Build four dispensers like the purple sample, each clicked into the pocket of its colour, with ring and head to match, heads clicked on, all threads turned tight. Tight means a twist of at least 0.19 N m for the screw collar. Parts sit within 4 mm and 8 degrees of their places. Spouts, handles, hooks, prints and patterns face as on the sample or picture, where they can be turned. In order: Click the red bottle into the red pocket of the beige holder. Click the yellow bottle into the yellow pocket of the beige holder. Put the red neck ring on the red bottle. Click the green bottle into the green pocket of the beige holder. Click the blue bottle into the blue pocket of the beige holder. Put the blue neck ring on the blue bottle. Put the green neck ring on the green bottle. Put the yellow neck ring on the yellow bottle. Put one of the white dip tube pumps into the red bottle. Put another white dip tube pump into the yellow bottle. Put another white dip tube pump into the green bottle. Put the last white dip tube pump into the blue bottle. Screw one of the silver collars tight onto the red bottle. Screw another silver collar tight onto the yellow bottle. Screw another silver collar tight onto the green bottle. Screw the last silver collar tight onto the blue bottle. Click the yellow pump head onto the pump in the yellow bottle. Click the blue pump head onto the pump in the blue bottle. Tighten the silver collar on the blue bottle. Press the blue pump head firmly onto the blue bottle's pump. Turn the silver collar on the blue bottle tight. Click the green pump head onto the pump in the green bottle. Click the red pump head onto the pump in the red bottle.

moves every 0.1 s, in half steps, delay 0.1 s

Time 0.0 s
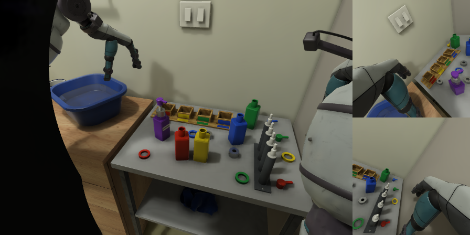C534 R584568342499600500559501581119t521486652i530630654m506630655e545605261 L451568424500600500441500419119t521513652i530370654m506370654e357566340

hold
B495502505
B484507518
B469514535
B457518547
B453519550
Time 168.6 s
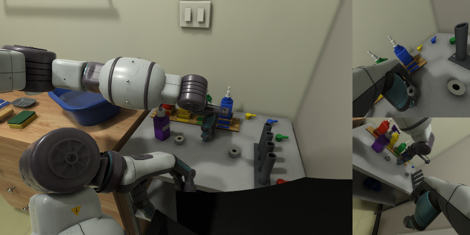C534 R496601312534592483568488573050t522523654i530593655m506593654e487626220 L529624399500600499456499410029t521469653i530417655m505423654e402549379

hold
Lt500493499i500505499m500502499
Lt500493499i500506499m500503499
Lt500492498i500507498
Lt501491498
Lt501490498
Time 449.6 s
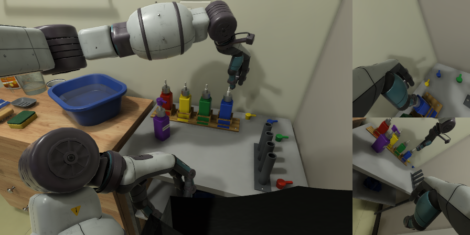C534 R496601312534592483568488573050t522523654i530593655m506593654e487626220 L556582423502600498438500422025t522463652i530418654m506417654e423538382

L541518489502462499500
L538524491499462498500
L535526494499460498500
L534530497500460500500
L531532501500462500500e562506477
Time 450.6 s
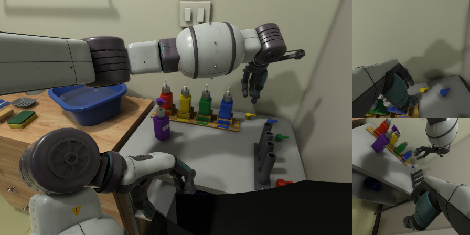C534 R496601312534592483568488573050t522523654i530593655m506593654e487626220 L573596423506600499504499400032t522468653i530416655m506416655e455543372

L517540521502462499500
L513544523502460499500e567496464
L509546524502462499500e568480466
L508548525502464499500e568476461
L504544522501468497500e565480460
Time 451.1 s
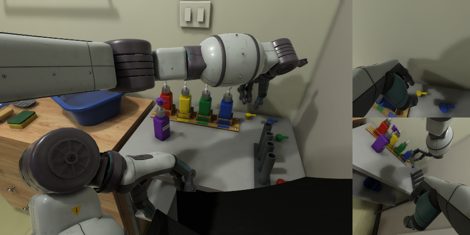C534 R496601312535592483568488573050t522523654i530593655m506593654e487626220 L576606429507600502537499407032t522468653i530416655m506416655e472542363

L502542513502474499500e553494462
L499532507502482499500e540500468
L501522502e524504480
L501508502
hold
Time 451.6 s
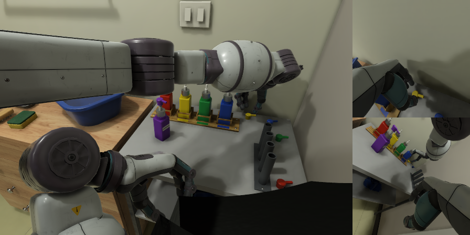C534 R496601312534592483568488573050t522523654i530593655m506593654e487626220 L577615432508600504552499415032t522468653i530416655m506416655e485540354

L498502501
hold
L500502500
L502502499500498500500
L500508500
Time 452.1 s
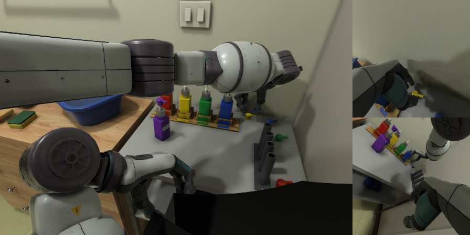C534 R496601312534592483568488573050t522523654i530593655m506593654e487626220 L577615432508600504552500415032t522468653i530416655m506416655e485541354

L500516500500498500500
L499520503
L501520502500498500500
L501520502
L502522499
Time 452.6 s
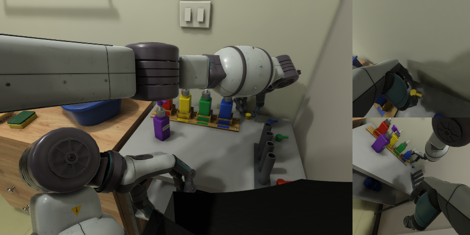C534 R496601312534592483568488573050t522523654i530593655m506593654e487626220 L577620432508600504554499416032t522468653i530416655m506416655e489542350

L500518500
L500512500
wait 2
L500500500
hold
Lt500497500i500503500m500502500
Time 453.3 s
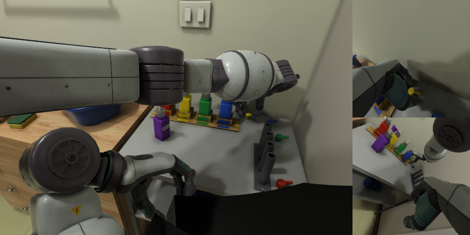C534 R496601312534592483568488573050t522523654i530593655m506593654e487626220 L577622432508600505554500416032t522468653i530416655m506416655e490543349

Lt500494500i500506500m500505500
Li500506500m500505500
Lt500495500i500506500m500505500
Lt500495500i500506500m500505500
Lt499500500i500501500m500505500
Lm500506500
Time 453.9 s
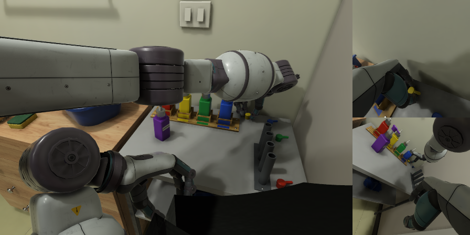C534 R496601312534592483568488573050t522523654i530593655m506593654e487626220 L577622432508600505554500416019t522462654i530422655m506422655e490543349

Lt500501499m500506500
Lm500506499
Lt501495499i500504499m500500499
Lt500490498i500506498m500500499
L500498500t500489498i500506498
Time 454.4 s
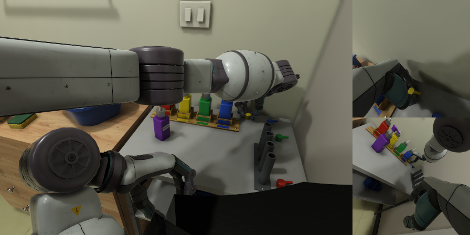C534 R496601312534592483568488573050t522523654i530593655m506593654e487626220 L577622432508600505554500416017t522463653i530423655m506428654e490543349

L500486500t500490498i500507498m500503499
L500470500
L499442498500508500500
L496420497500520500500i499507498
L487408495500528500500t501490498e411474578
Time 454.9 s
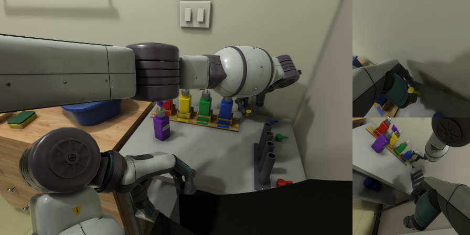C534 R496601312534592483568488573050t522523654i530593655m506593654e487626220 L577614432508600505551500414015t521461653i530424655m505428654e482540357

L481412487500534500500t501489497i499508498e405472576
L474418483500538500500t501487496i500509497m501504498e402474569
L469426481498540501500e402478560
L463432482497540499500e403478553
L457440485497538499500
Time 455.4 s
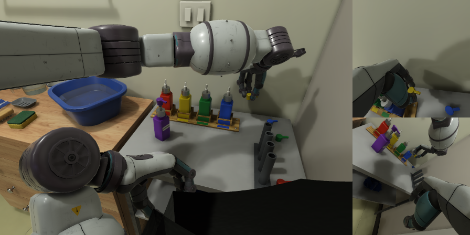C534 R496601312534592483568488573050t522523654i530593655m506593654e487626220 L571593428508600503522501402014t521461653i531424655m506428654e457534374

L453446489498538501500
L451454490498538501500
L448458494497540499500
L445460497497540499500e406482527
L442464503498538501500e408480521
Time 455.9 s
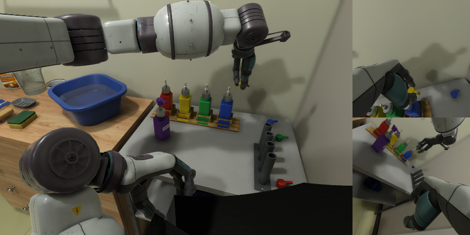C534 R496601312534592483568488573050t522523654i530593655m506593654e487626220 L559581425509600500488501401014t521461653i531424654m506428654e433530382

L443468505500538500500e411482518
L442472508497538499500
L440476509497538499500
L438474514499538498500
L436478515500540500500
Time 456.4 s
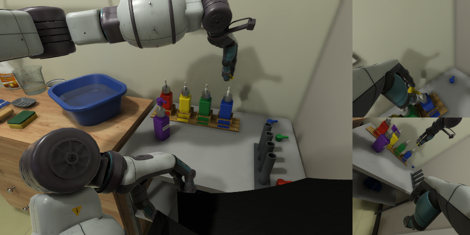C534 R496601312534592483568488573050t522523654i530593655m506593654e487626220 L545573426508600497459500409014t521461653i531424654m506428654e415527385

L435482517498540501500e422488499
L434484520498538501500e428486497
L433488523497538499500e430492493
L430492524499538498500e432496492
L424500527500538500500
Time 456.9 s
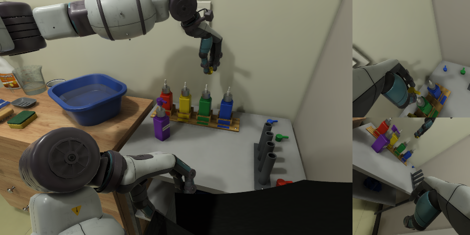C534 R496601312534592483568488573050t522523654i530593655m506593654e487626220 L529569430506600494430500428014t521461653i531424654m506428654e396525384

L422508528498538501500
L431522526497534499500
L441538521497530499500
L464546513500522500500
L483538506500514500500
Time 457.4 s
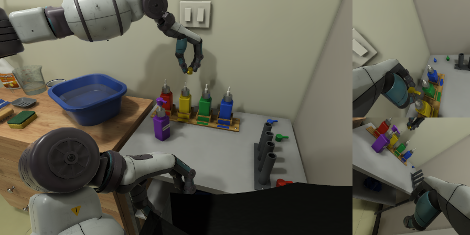C534 R495601312534592483568488573050t522523654i530593655m506593654e487626220 L510573436504600492411500454014t521461653i531424654m506428654e382528381

L498526501
L500512500498502501500t501491498i499507498m500502499
hold
hold
hold
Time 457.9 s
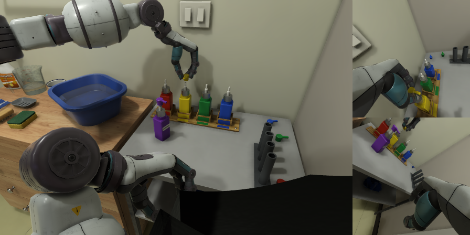C534 R496601312534592483568488573050t522523654i530593655m506593654e487626220 L508578437504600491409500460015t521461653i530424655m506428654e381531381

L498506501500502504500
L497510499501502506500
L497516499501502506500
L498518501e502498499
L498516501
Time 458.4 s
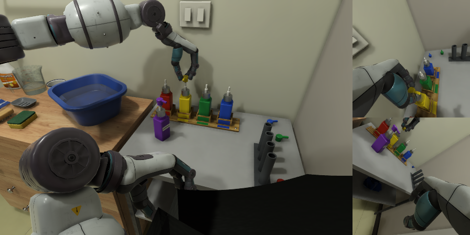C534 R496601312534592483568488573050t522523654i530593655m506593654e487626220 L508580437500600492408497461015t521461653i530424655m506428654e382531381

L498510501
L499512498
Lt502489498
Lt502488497i499509497m500503499
L498508501t502487496
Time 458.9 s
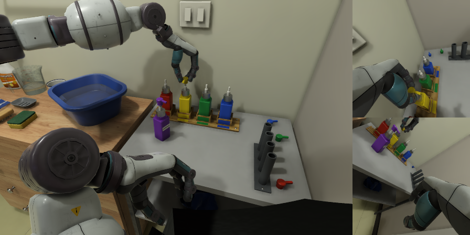C534 R496601312534592483568488573050t522523654i530593655m506593654e487626220 L508582437500600492408497461015t521461653i530424655m506428654e383530381

Lt502483495i499512496m500504499
Lt503472490i500520493m501508497
L498508501t504463484i500526489m501511495
L498508501
L498508501t505463484i498526489m501511495
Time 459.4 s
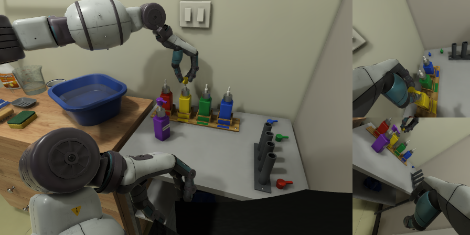C534 R496601312534592483568488573050t522523654i530593655m506593654e487626220 L508582437500600492408497461012t521459653i531424654m506429654e383531381

L500510500i496526489
L500512500t506465485m501512495
L500516500
L500516500
L498516501
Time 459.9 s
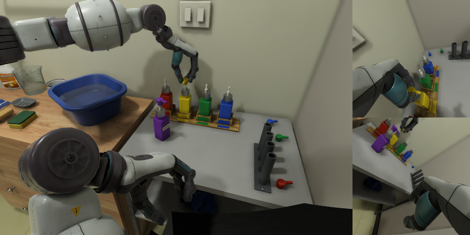C534 R496601312534592483568488573050t522523654i530593655m506593654e487626220 L508583437500600492408497461011t522459653i529423655m506430653e383531381

Li500528488m501509496
hold
hold
L500518500
L498520501
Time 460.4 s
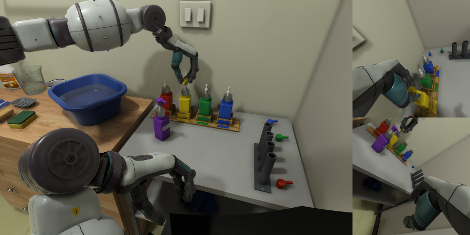C534 R495601312534592483568488573050t522523654i530593655m506593654e487626220 L508583437500600492408497461011t523459653i532424655m506430653e383531381

hold
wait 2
L499508498
L499504498
hold
hold
